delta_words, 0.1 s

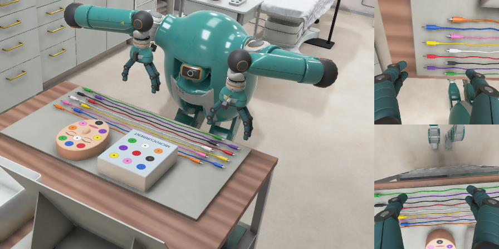R -101 802 1548, 0 100 0, 87 0 -50, 118, tips 0 -68 146, 12 67 147, -12 67 147. L 207 804 1289, 0 100 0, -87 0 49, 117, tips 0 68 146, 12 -66 147, -12 -66 147. Base. Camera 912, 5 53 85, 100 -9 0

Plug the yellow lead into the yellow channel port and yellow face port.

R left 17 down 1 near 6 cw 6 close 17t500509499i500490499m500490499 L left 2 down 2 near 5 tipnear 1 cw 6 tipright 1 close 17t500491500i500511500m500511500 B500500500
